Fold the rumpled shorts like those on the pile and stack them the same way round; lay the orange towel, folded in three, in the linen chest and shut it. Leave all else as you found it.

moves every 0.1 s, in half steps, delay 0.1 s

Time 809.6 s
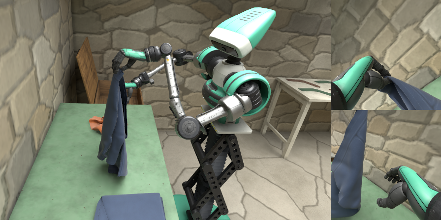C528 R454656553472577443430443458063t515508624i521586626m504586626r487586622l472588609e537614653 L459593498444581482582558502000t516463626i521448626m507451626r488453622l472451609e537633463

hold
hold
hold
hold
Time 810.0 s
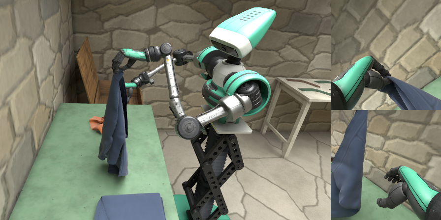C528 R454656553472577443430443458063t515508624i521586626m504586626r487586622l472588609e537614653 L459593498444581482582558502000t516463626i521448626m507451626r488453622l472451609e537633463

hold
hold
hold
hold
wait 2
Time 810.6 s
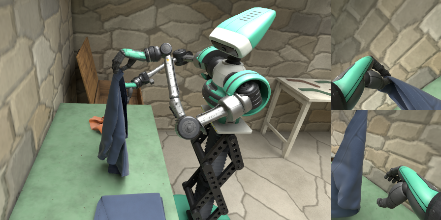C528 R454656553472577443430443458063t515508624i521586626m504586626r487586622l472588609e537614653 L459593498444581482582558502000t516463626i521448626m507451626r488453622l472451609e537633463

hold
hold
hold
hold
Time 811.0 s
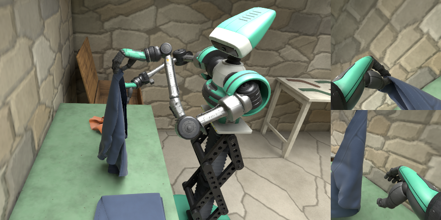C528 R454656553472577443430443458063t515508624i521586626m504586626r487586622l472588609e537614653 L459593498444581482582558502000t516463626i521448626m507451626r488453622l472451609e537633463

hold
hold
hold
Le499486481
L501496502e501464453
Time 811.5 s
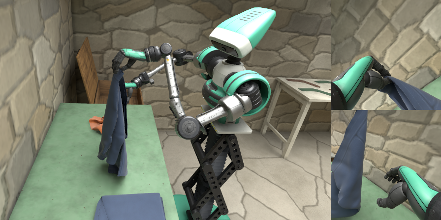C528 R454656553472577443430443458063t515508624i521586626m504586626r487586622l472588609e537614653 L459593498444581482582557502000t516463626i521448626m507451626r488453622l472451609e537633463

Le506446435
Le508438435
Le512436440
L501498502e514432446
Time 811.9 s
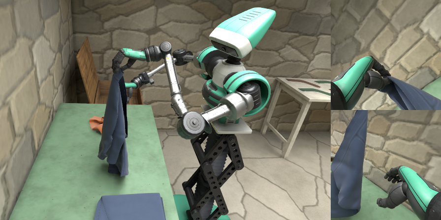C528 R454656553472577443430443458063t515508624i521586626m504586626r487586622l472588609e537614653 L459593497444581481582557502000t516463626i521448626m507451626r488453622l472451609e539619448

L502496503500502500500e516430452
Le519430457
Le519430465
Le519430472
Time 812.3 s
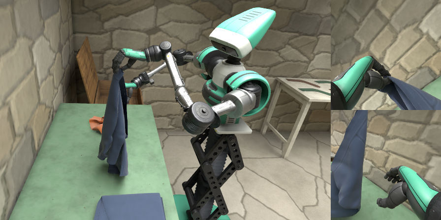C528 R454656553472577443430443458063t515508624i521586626m504586626r487586622l472588609e537614653 L459592498444580481582558502000t516463626i521448626m507451626r488453622l472451609e543604439

Le523430477
L501494502e523428481
Le522428490
Le523432494
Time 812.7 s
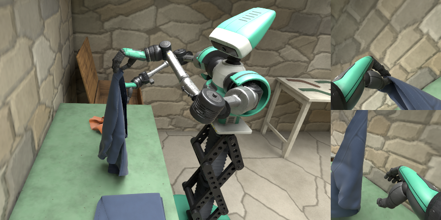C528 R454656553472577443430443458063t515508624i521586626m504586626r487586622l472588609e537614653 L459593498444581481582557502000t516463626i521448626m507451626r488453622l472451609e546593435

Le527430496
Le526434502
L501498502e526434506
Le524440510
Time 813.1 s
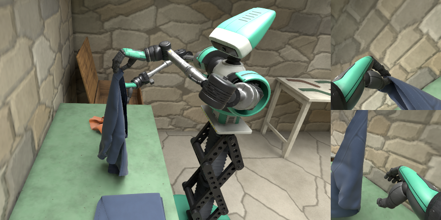C528 R454656553472577443430443458063t515508624i521586626m504586626r487586622l472588609e537614653 L459593498444581481582557502000t516463626i521448626m507451626r488453622l472451609e551578434

L502494499500496500500
L502490499500488500500
R500500500 L500488500500482500500e486482525
L498486501500478500500e483476531
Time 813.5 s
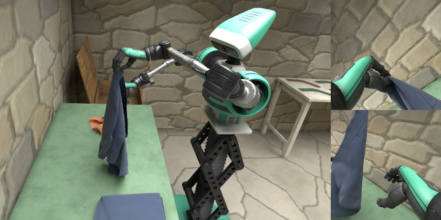C528 R454656553472577443430443458063t515508624i521586626m504586626r487586622l472588609e537614653 L459592497445581478582558507000t516463626i521448626m507451626r488453622l472451609e554570437

L497484500500474500500
L498484501500474500500
L498484501500474500500
L499484498500476500500
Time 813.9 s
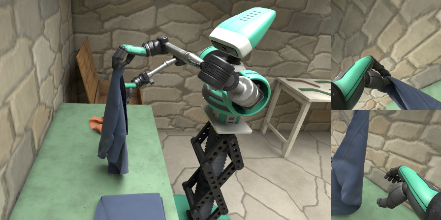C528 R454656553472577443430443458063t515508624i521586626m504586626r487586622l472588609e537614653 L458588497451581467578557524000t516463626i521448626m507451626r488453622l472451609e548565446

L499484498500476500500
L497484500500474500500e489476544
L497484500500474500500e491476546
L499484498500474500500e488486542
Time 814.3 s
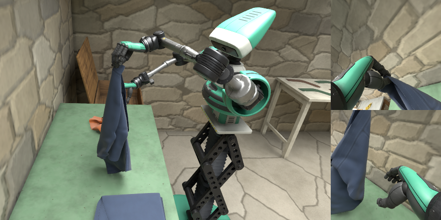C528 R454656553472577443430443458063t515508624i521586626m504586626r487586622l472588609e537614653 L458586496457581460573557537000t516463626i521449626m507451626r488453622l472451609e546562452

L499486498500476500500e484492540
L497486500500476500500e484494540
L496484498500474500500e484494543
L498486497499474498500
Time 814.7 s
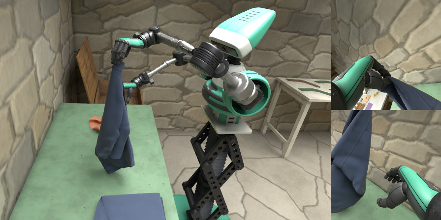C528 R454656553472577443430443458063t515508624i521586626m504586626r487586622l472588609e537614653 L457583495465581453565557550000t516463626i521449626m507451626r488453622l472451609e543560461

L499486498500476500500
L497486500500476500500
L496484498500474500500
L496484498498474501500
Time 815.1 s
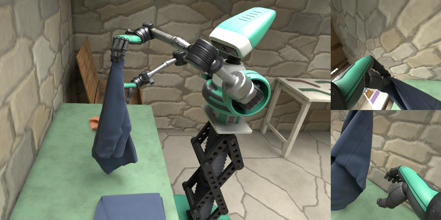C528 R454656553472577443430443458063t515508624i521586626m504586626r487586622l472588609e537614653 L457580495475581447555557561000t516463626i521449626m507451626r488453622l472451609e540560470

L496486498498476501500
L498486497500476500500
L498486497500474500500e495504555
L498486497500474500500e499502564
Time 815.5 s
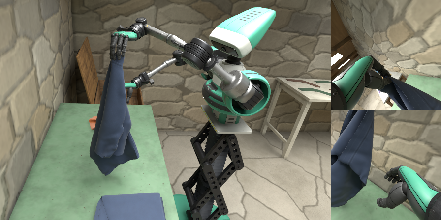C528 R454656553472577443430443458063t515508624i521586626m504586626r487586622l472588609e537614653 L456577494487581443541557571000t516463626i521449626m507451626r488453622l472451609e537561484

L498484497500476500500e500504566
L496484498500476500500e499516572
L496484498498476501500e493530581
L498486497498478501500
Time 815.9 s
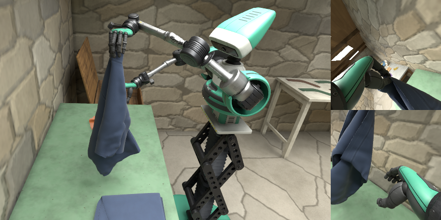C528 R454656553472577443430443458063t515508624i521586626m504586626r487586622l472588609e537614653 L456574493498581441527557578000t516463626i521449626m507451626r488453622l472451609e536565499

L499488498498484501500
hold
L503496498500498500500
hold
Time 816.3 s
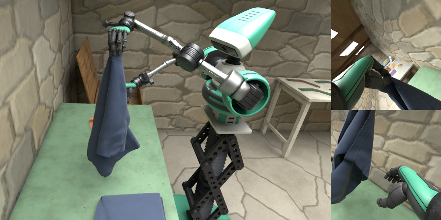C528 R454656553472577443430443458063t515508624i521586626m504586626r487586622l472588609e537614653 L455573493502580441522558579000t516463626i521449626m507451626r488453622l472451609e535573510

R502498499501500502500
hold
hold
hold
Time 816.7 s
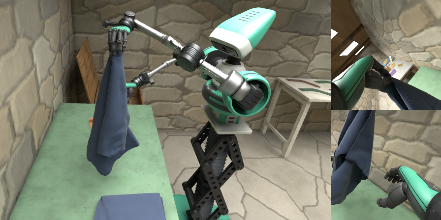C528 R454656553471577443430443457063t515508624i521586626m504586626r487586622l472588609e538614653 L456573492503581441521557579000t516463626i521449626m507451626r488453622l472451609e535573509

hold
hold
hold
hold
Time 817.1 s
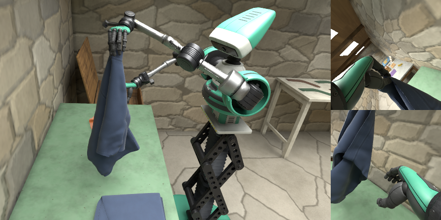C528 R454656553471577443430443457063t515508624i521586626m504586626r487586622l472588609e538614653 L456573493503581441521557579000t516463626i521449626m507451626r488453622l472451609e535573509

hold
hold
hold
hold
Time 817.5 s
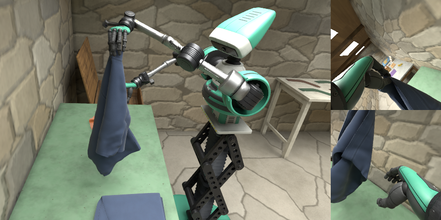C528 R454656553471577443430443457063t515508624i521586626m504586626r487586622l472588609e538614653 L456573493503581441521557579000t516463626i521449626m507451626r488453622l472451609e535573509

hold
hold
hold
hold
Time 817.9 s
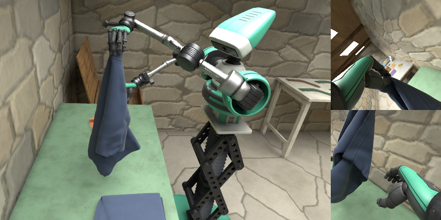C528 R454656553471577443430443457063t515508624i521586626m504586626r487586622l472588609e538614653 L456573493503581441521557579000t516463626i521449626m507451626r488453622l472451609e535573509

hold
hold
hold
hold
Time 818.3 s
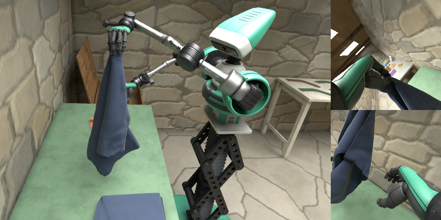C528 R454656553471577443430443457063t515508624i521586626m504586626r487586622l472588609e538614653 L456573493503581441521557579000t516463626i521449626m507451626r488453622l472451609e535573509

hold
hold
hold
hold
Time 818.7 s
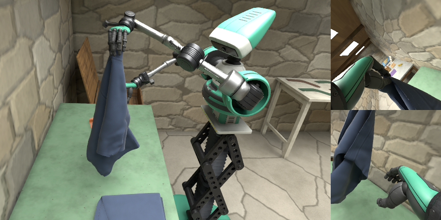C528 R454656553471577443430443457063t515508624i521586626m504586626r487586622l472588609e538614653 L456573493503581441521557579000t516463626i521449626m507451626r488453622l472451609e535573509

hold
hold
hold
hold
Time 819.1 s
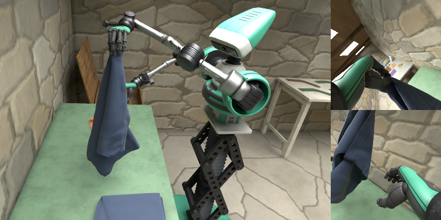C528 R454656553471577443430443457063t515508624i521586626m504586626r487586622l472588609e538614653 L456573493503581441521557579000t516463626i521449626m507451626r488453622l472451609e535573509

hold
hold
hold
hold
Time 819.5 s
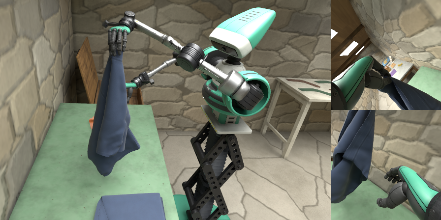C528 R454656553471577443430443457063t515508624i521586626m504586626r487586622l472588609e538614653 L456573493503581441521557579000t516463626i521449626m507451626r488453622l472451609e535573509

hold
hold
hold
hold
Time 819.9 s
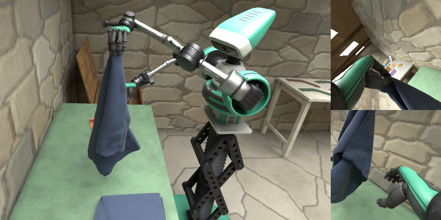C528 R454656553471577443430443457063t515508624i521586626m504586626r487586622l472588609e538614653 L456573493503581441521557579000t516463626i521449626m507451626r488453622l472451609e535573509

hold
hold
hold
hold
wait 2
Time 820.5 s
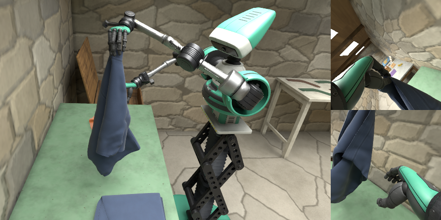C528 R454656553471577443430443457063t515508624i521586626m504586626r487586622l472588609e538614653 L456573493503581441521557579000t516463626i521449626m507451626r488453622l472451609e535573509

hold
hold
hold
hold
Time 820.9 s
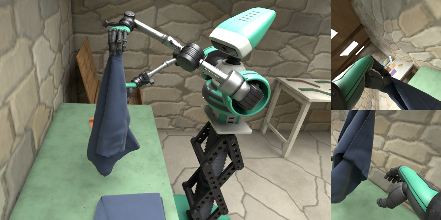C528 R454656553471577443430443457063t515508624i521586626m504586626r487586622l472588609e538614653 L456573493503581441521557579000t516463626i521449626m507451626r488453622l472451609e535573509

hold
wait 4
R502500499499500498500
R505498497494500495500
R510498490489500491500
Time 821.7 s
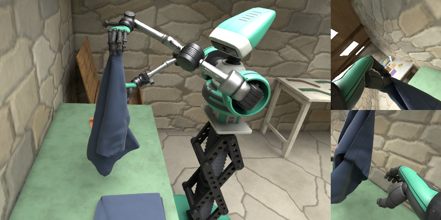C528 R454656553472577442429443458063t515508624i521586626m504586626r487586622l472588609e538614653 L456573493503581441521557579000t516463626i521449626m507451626r488453622l472451609e535573509

R514496485484502484500
R518494480478502476500
R521492478472502471500
R524492476468504464500
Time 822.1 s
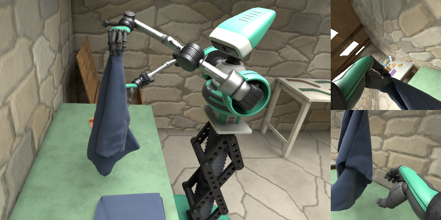C528 R458655549482571432421448466063t515508624i521586626m504586626r487586622l472588609e538616653 L456573493503581441521557579000t516463626i521449626m507451626r488453622l472451609e535573509

R527490472463504458500
R528484470457504452500
R530480469452504446500
R530476469450504440500
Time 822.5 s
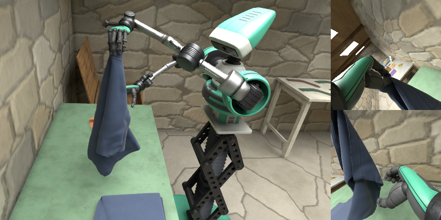C528 R464652542500551414407470482063t515508624i521586626m504586626r487586622l472588609e538618652 L456573493503581441521557579000t516463626i521449626m507451626r488453622l472451609e535573509

R531474471446504433500
R528472473442504428500e504520495
R523470477440504422500e504522495
R521468481437502417500e504520495
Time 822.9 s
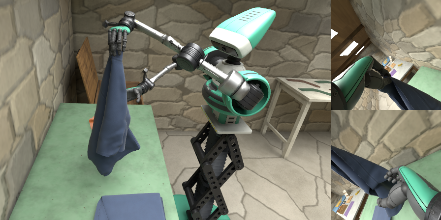C528 R470644536513507401402514488063t515508624i521586626m504586626r487586622l472588609e538621651 L456573493503581441521557579000t516463626i521449626m507451626r488453622l472451609e535573509

R517468486434502412500e505520497
R511470492433502408500e507522495
R505474497432500403500e507522495
R500478500429498403500e508524494
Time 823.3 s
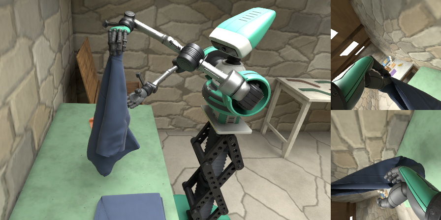C528 R473635533493449415435568465063t515508624i521586626m504586626r487586622l472588609e539627650 L456573493503581441521557579000t516463626i521449626m507451626r488453622l472451609e535573510

R498486504427496400500e508524494
R497492507426494398500e508520494
R496500508426492398500e511522495
R494506509423492397500e513524494
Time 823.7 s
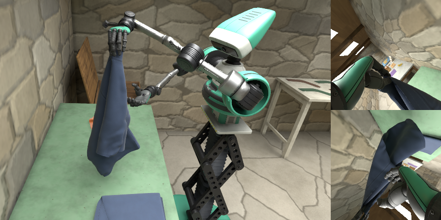C528 R470632536453432444485568429063t515508624i521586626m504586626r487586622l472588609e541631649 L456573493503581441522557579000t516463626i521449626m507451626r488453622l472451609e535573510

R496514508422490399500e514526495
R499516508421490401500e514524495
R501520509420490403500e517522496
R503522508419490405500e517522496
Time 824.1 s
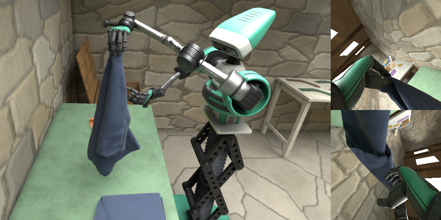C528 R468636539412461474524511404063t515508624i521586626m504586626r487586622l472588609e544636648 L456573493503581441522557579000t516463626i521449626m507451626r488453622l472451609e535573510

R506522505420490410500e519522496
R508522504420490414500
R508520504421492419500
R509520506422492423500
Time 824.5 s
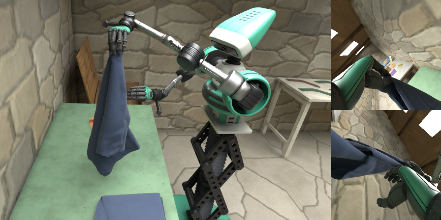C528 R468643540404511475514440421063t515508624i521586626m504586626r487586622l472588609e548640647 L456573493503581441521557579000t516463626i521449626m507451626r488453622l472451609e535573509

R510518508422494427500
R510516508425498431500
R509514506429500437500e515514497
R507512507433500442500e512510499
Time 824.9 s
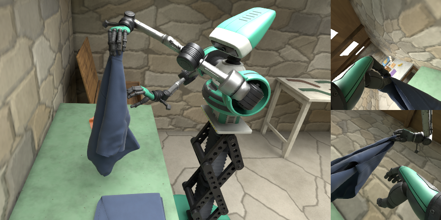C528 R471649541422541453468409473063t515508624i521586626m504586626r487586622l472588609e553645646 L456573493503581441521557579000t516463626i521449626m507451626r488453622l472451609e535573509

R507512510436500447500e514510500
R507512510442502453500e516512499
R505508511447504459500e515510497
R504508509452506463500e513508498
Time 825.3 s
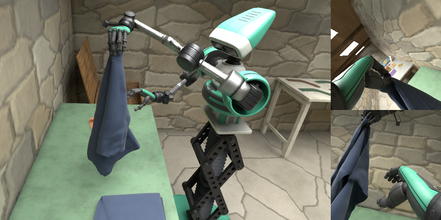C528 R473651542436543437439421508063t515508624i521586626m504586626r487586622l472588609e555647646 L456573493503581441521557579000t516463626i521449626m507451626r488453622l472451609e535574510

R504508509458506468500e512508496
R503508508464504474500e510506498
R503506508471504479500e509506499
R500504507477504482500e507504500 L501498502
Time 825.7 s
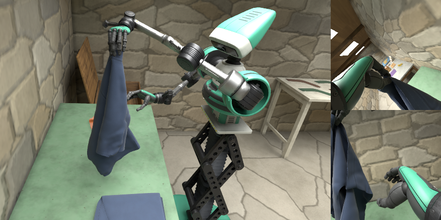C528 R474653544442535427424443532063t515508624i521586626m504586626r487586622l472588609e558648646 L456573492503581441521557579000t516463626i521449626m507451626r488453622l472451609e535573509

R502504506484502487500
R502502503490502492500
hold
hold
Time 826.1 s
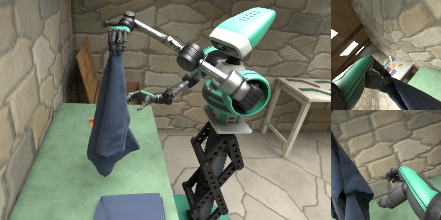C528 R474654545444532424421454539063t515508624i521586626m504586626r487586622l472588609e560649646 L456573493503581441521557579000t516463626i521449626m507451626r488453622l472451609e535573510

hold
hold
R503498493494504499500t500503500i500498500m500497500r500498500l500497500
R507496483489508498500t500504500m500499500
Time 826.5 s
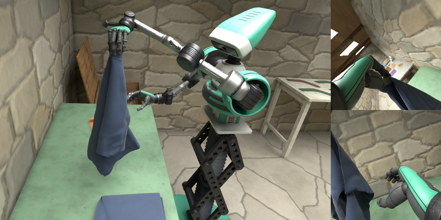C528 R474654544443532424421454540063t515508624i521586626m504586626r487586622l472588609e560649646 L456573493503581441521557579000t516463626i521449626m507451626r488453622l472451609e535573510

R513494474484510499500t501512500i499494500m500497500r500498500l500498500
R516494467481514497500t500502500i500499500m500499500e507542454
R515494462479516495500t500498500
R517492461478516496500
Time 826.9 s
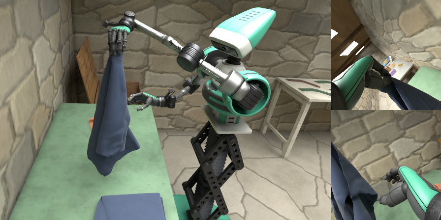C528 R476652539437524426424461552052t515515624i521582626m504583626r487584622l472585609e561657638 L456573493503581441521557579000t516463626i521449626m507451626r488453622l472451609e535573510

R515492462478516496500
R515494462478516496500
R516494464477516494500
R518494463477516494500
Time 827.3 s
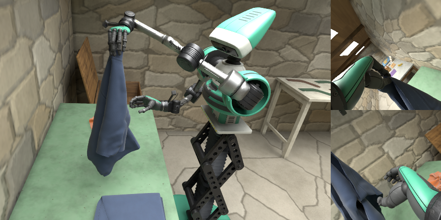C528 R479651531429513431430474567057t515511624i521583626m504583626r487584622l472585609e564666624 L456573493503581441521557579000t516463626i521449626m507451626r488453622l472451609e535573510

R517494461478516496500
R515494462478516496500e508518431
R515492462478516496500
R515492462479514495500
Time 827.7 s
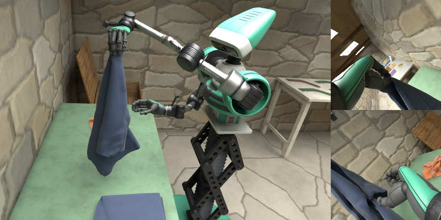C528 R482649523421505439438489578057t515511624i521583626m504583626r487584622l472585609e568672608 L456573493503581441521557579000t516463626i521449626m507451626r488453622l472451609e535573510

R513494469482512495500
R509496479488508496500
R506498491494504499500
hold
